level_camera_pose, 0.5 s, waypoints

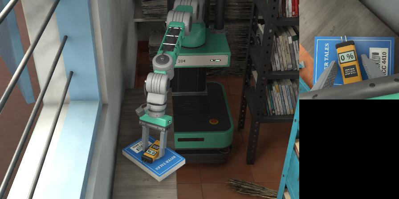R -17 1022 1150, -9 96 -27, -84 7 53, 61. Camera 1068, -2 57 82, 100 3 0
R496755537491596473416507553061

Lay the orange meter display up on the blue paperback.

R496753538491596473416507553071
